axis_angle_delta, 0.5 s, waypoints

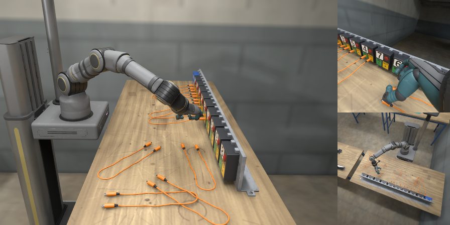R 554 -212 987, -10 57 -82, 99 12 -4, 23, tips 14 15 91, 13 64 91, 5 37 63. Base. Camera 444 -1153 1422, 3 92 -40, 100 -3 3

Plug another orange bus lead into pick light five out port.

position: -2.8 -3.9 -0.1; rotation: -0.76 -0.46 0.45 0.2; gripper: 2.4; thumb: 0.0 0.0 0.0; index: 0.0 0.0 0.1; middle: 0.0 0.0 0.0
base: 0.0 0.0 0.0
